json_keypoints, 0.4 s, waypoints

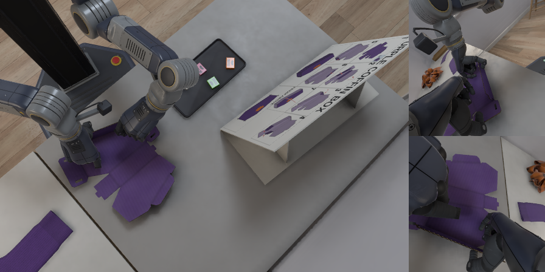R 410 -4 11, -37 14 -92, 87 -28 -39, 29, tips 16 17 107, 16 78 108, 6 43 74, -10 40 66, -21 39 60. L 447 122 42, 0 -6 -100, 0 100 -6, 26, tips 16 -19 106, 16 -77 108, 6 -43 74, -10 -40 66, -22 -39 59. Base. Camera 758 126 916, -22 14 -97, 54 84 0
{"right": {"points": [454.6, -19.9, 121.3, 388.6, 3.3, 20.8, 431.5, -10.6, 1.4], "thumb": [16.4, 16.5, 106.8], "index": [15.9, 77.6, 107.7], "middle": [6.4, 43.5, 74.4], "ring": [-10.0, 40.4, 66.2], "little": [-21.5, 39.3, 59.8]}, "left": {"points": [446.8, 129.8, 161.3, 447.0, 145.0, 40.1, 447.1, 99.0, 43.1], "thumb": [16.0, -19.1, 105.7], "index": [16.0, -76.9, 107.8], "middle": [6.2, -43.4, 74.3], "ring": [-9.9, -40.0, 65.9], "little": [-21.7, -39.0, 59.3]}, "base": [0.0, 0.0, 0.000]}

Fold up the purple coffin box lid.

{"right": {"points": [456.2, -20.6, 110.7, 384.0, 3.5, 13.8, 432.5, -12.5, -10.0], "thumb": [15.9, 16.8, 105.9], "index": [13.9, 92.8, 110.7], "middle": [5.9, 43.6, 73.8], "little": [-21.3, 39.3, 59.9]}, "left": {"points": [480.8, 183.2, 165.4, 488.9, 205.4, 45.3, 496.9, 158.1, 46.7], "thumb": [16.0, -17.5, 106.3], "index": [16.3, -76.8, 108.1], "middle": [6.2, -43.5, 74.8], "ring": [-9.9, -40.2, 65.8], "little": [-21.5, -39.1, 59.3]}}
